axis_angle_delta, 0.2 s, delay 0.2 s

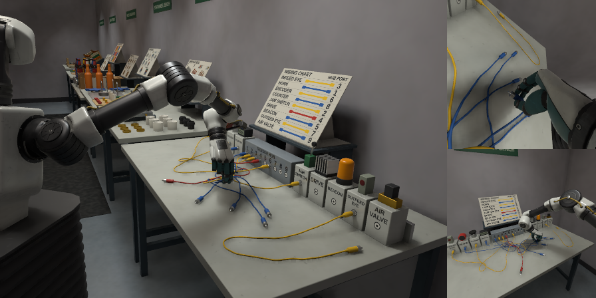R 422 -534 75, -1 0 -100, -87 -50 1, 9, tips 15 33 125, 25 57 126, 7 57 125, -10 43 56, -22 41 51. Base. Camera -663 -780 522, 93 22 -29, 24 -97 3

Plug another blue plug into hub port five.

position: 0.0 0.0 0.0; rotation: 0.24 0.33 0.91 0.1; gripper: 0.0; thumb: 0.0 2.2 -0.8; index: -0.3 -1.2 -0.4; middle: -0.1 -0.9 -0.4; ring: 0.0 0.0 0.0; little: 0.0 0.0 0.0
base: 0.0 0.0 0.0
